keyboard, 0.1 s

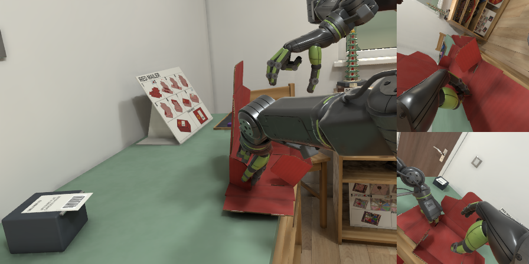R 214 108 797, -29 96 1, -96 -29 6, 76, tips 15 2 125, 23 92 126, 7 93 126, -10 40 66, -22 39 59. L 88 312 725, -36 90 24, -45 5 -89, 0, tips 6 -47 121, 25 -51 125, 5 -61 128, -10 -43 56, -22 -42 50. Base. Camera 1132, -2 25 97, 100 10 0

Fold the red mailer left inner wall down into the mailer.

R> d2 f1 w13 i1 q4 x1 L> d1 f2 s1 l1
